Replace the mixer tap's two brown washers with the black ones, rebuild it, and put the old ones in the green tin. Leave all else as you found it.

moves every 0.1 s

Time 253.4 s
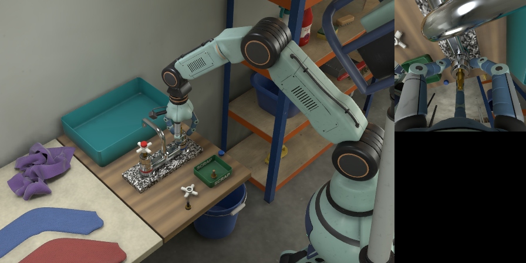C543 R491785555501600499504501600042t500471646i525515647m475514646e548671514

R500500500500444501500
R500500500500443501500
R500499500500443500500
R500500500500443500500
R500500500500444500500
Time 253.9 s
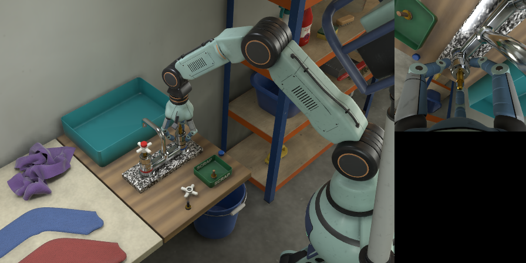C543 R491785555500600500415500552042t500471646i526514646m475514646e548670514

R500500500500444500500
R500500500500443500500
R500500500500444500500
R500500500500444500500
R500500500500444500500
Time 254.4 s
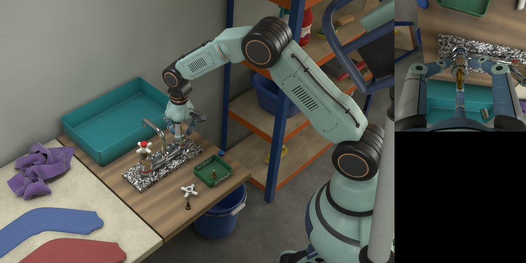C543 R491785555500600501412500452042t500471646i526514646m475514646e548670514

R500500500500444500500
R500500500500443500500
R500500500500444500500
R500500500500445500500
R500500500500453500500
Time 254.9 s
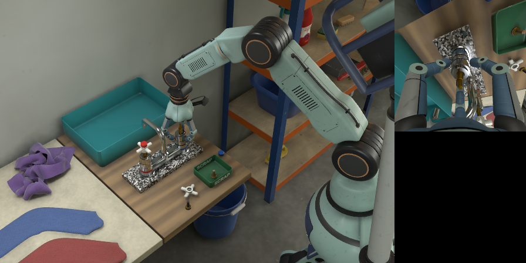C543 R491785555499600501495500400042t500471646i526514646m475514646e548670514

R500501500500463500500
R500501500500479500500
R500500500500493500500
hold
hold
Rt500504500i496498500m504498500
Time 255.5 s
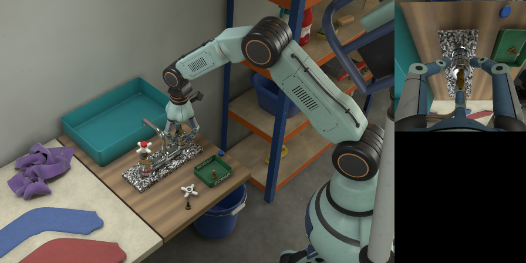C543 R491785555499600500521501402042t500471646i526514646m475514646e548670514

hold
Rt500504500i496498500m504498500
Rt500504500i496498500m504498500
Rt500504500i496498500m504498500
Rt500501500i499499500m501499500
Rt500508497i489494495m511494495
Rt500516492i479488488m521488488
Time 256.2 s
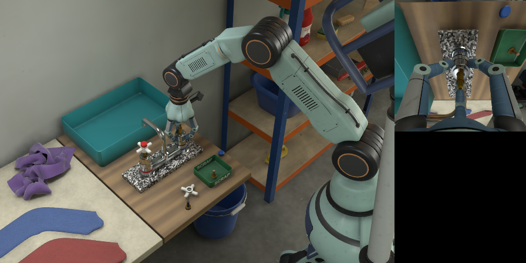C543 R491785555499600500521501402032t500476647i521512647m480512647e549670514

R500500500500502500500t500521489i474485483m526485483
R500500500500514500500t500520490i475486484
R500499500500529500500i475486485m525485484
R500499500500543500500i474487485m524485485
R500499500500553499500i474488485
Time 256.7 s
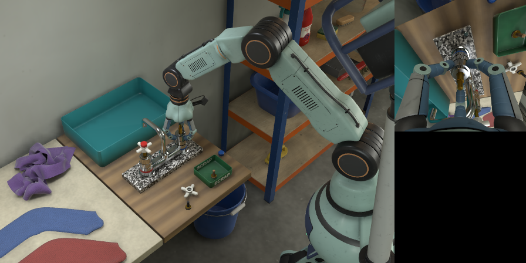C543 R491785555499600501482500402029t500478646i520510646m481512646e548670514

R500499499500557499500
R500499500500558500500
R500499500500557500500
R500499500500558500500
R500499500501558500500
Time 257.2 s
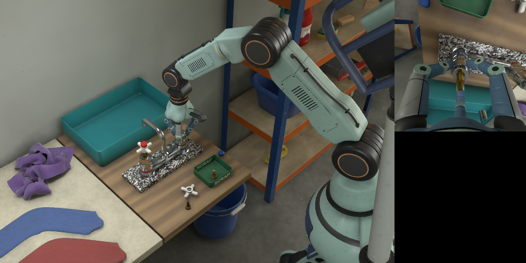C543 R491785555500600500405500468029t500478646i520510646m481512646e548671514

R500499500500558500500
R500499500500558500500
R500499500500558500500
R500499500500558500500
R500499500500559500500
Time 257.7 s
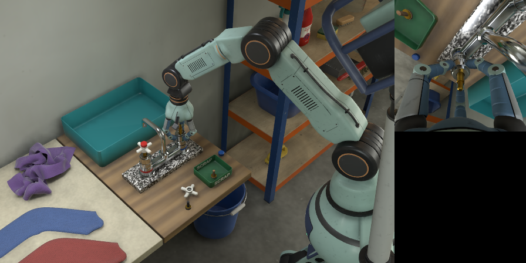C543 R491785555500600500427500568029t500478646i520510646m481512646e548671514

R500499500500559499500i474489485m524484485
R500499500500557500500
R500499501500557500500
R500499501500557500500
R500499500500558500500
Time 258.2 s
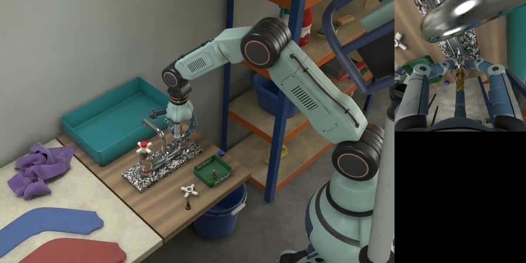C543 R491786555500600499526501597029t500478646i520511646m481511646e548671514

R501499500500558500500
R501499500500558499500
R501499500500556499500
R501499500501549500500
R501499500501538500500
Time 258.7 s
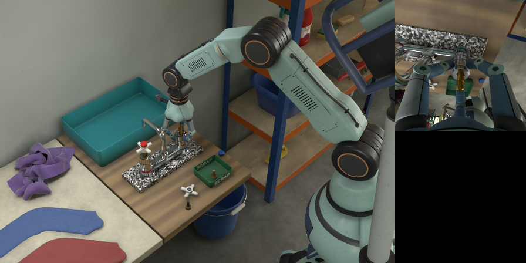C543 R491786555499600500596501528029t500478646i520511646m481511646e548671514

R501499500500521500500
R501499500500507500500
hold
hold
Rt500515493i480492490m519488489
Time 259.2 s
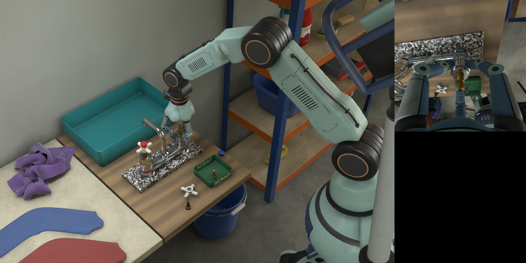C543 R491786555499600500600501510029t500478646i520511646m481511646e548670514

R501499500500498500500t500505498i493497497m507496497
R501499500500494500500t500499500i501500500m499500500
R500499500500489500500t500497500i503502500m498502500
R500500500500479500500t500497500i503502500m497502500
R500500500500467500500
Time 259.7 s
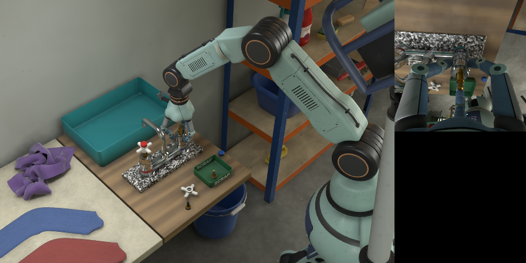C543 R491785555499600500594501534036t500473646i523513646m477513646e548670514

R500500500500455500500m499501500
R500500500500448500500t500499500i502501500m498502500
R500500500500445500500t500498500
R500500500500444500500i502501500
R500500500499444500500
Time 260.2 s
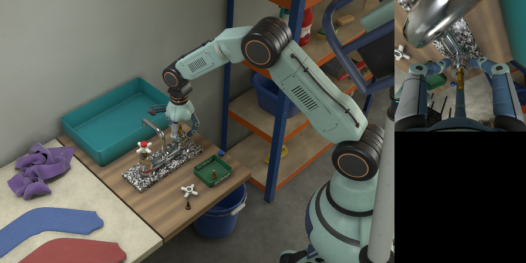C543 R491785555500600500524500597042t500471646i525514646m475514646e548671514

R500500500499444500500
R500500500500443500500i500501501
R500500500500443500500
R500500500500444500500
R500500500500444500500
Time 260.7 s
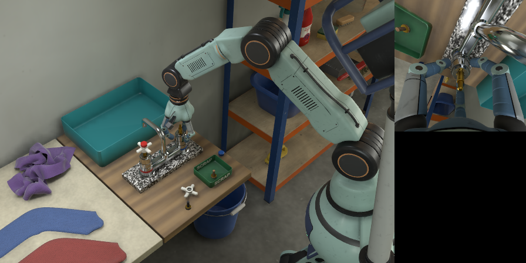C543 R491785555501600500428500569042t500471646i525515647m475515646e548671514

R500500500500444500500
R500500500500443500500
R500500500499444500500
R500500500499444500500
R500500500500444500500
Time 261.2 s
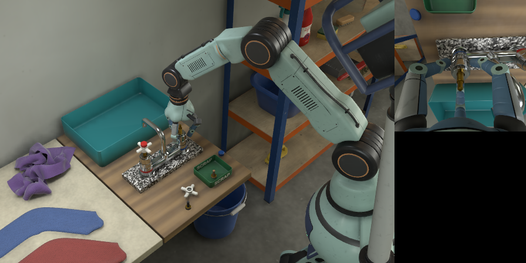C543 R491785555501600500402501482042t500471646i525515647m475515646e548671514

R500500500500444500500
R500500500500443500500
R500500500500444500500
R500500500500444501500
R500500500500446500500
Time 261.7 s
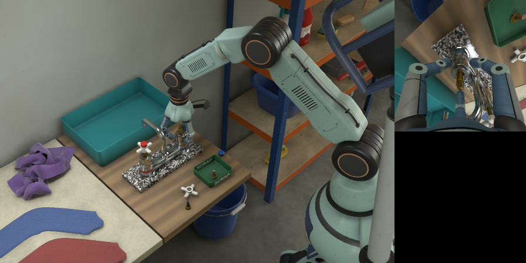C543 R491785555500600501466501406042t500471646i525515647m475515646e548670514

R500500500500452500500
R500500499499463500500
R500500500500479500500
hold
hold
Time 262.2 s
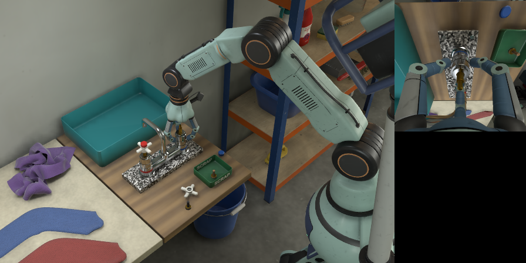C543 R491785555500600501521501402042t500471646i525515647m475515646e548670514

hold
Rt500504501i495497500m503498501
hold
Rt500504500i495497500m504498500
Rt500506500i495497500m505497500
Rt500501500i499499500m505497500
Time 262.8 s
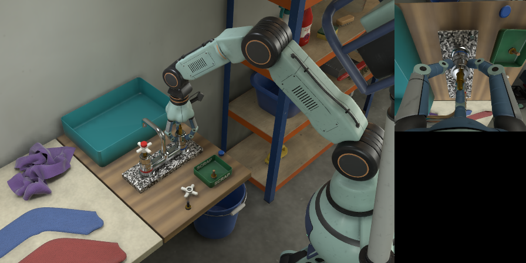C543 R491785555500600501521501402032t500476647i521512648m479512647e548670514

Rt500502499i497498499m502499499
Rt500517492i478487487m521488488
Rt500530483i464479473m534480474
R500500500500508500500t500531482i463479471m536480472
R500499500500522500500m535480473
R500499499500537500500t500529483i464480472
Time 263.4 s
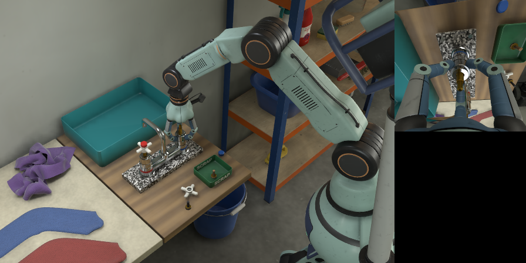C543 R491786555500600501506501400028t500478646i520510646m481512646e548670514

R500499499500549500500t500529483i462481471m535478472
R500499500500556500500t500532481i460480468m537477469
R500499500500558500500t500535477i457478462m540475464
R500499500500559500500t500538474i454477456m543473458
R500499500500560500500t500538473i454477455m543473457
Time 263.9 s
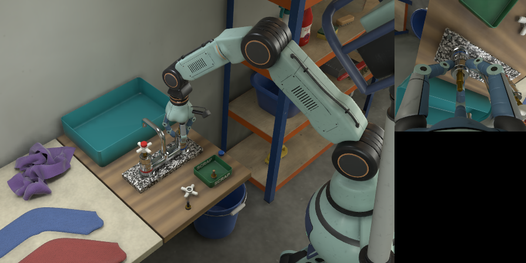C543 R491786555500600500419500441027t500478645i519509646m481512646e548671514

R500499500500560500500
R500499500500558500500
R499499500500559499500
R499499500500559499500
R500499501501559500500
